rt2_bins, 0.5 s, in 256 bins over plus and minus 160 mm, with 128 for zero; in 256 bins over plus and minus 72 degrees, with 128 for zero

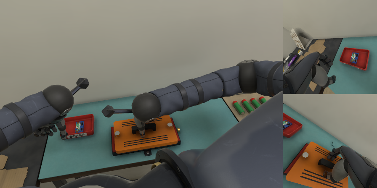R 470 52 50, -1 3 -100, 94 -34 -2, 43, tips 15 18 124, 24 75 125, 6 77 125, -10 41 61, -22 40 55. L 517 318 103, 0 0 -100, -77 -63 0, 34, tips 15 -22 124, 23 -72 125, 6 -71 125, -10 -40 66, -21 -39 59. Base. Camera 19 194 608, 72 -24 -65, -36 -93 -6

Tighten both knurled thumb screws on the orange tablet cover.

0 127 128 137 128 128 128 147 128 128 128 128 127 129 128 126 129 128 129 131 128 129 131 128 128 128 128 128 128 166 128 128 128 128 128 128 128 128 128 128 128 128 128 128 128 128 128 128
